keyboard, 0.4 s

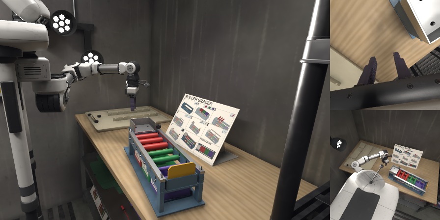R -170 312 1163, 1 100 0, -3 0 -100, 37. Base. Camera 516, 1 27 96, 100 -4 0

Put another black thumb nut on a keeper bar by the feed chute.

> a67 f27 w62 e3
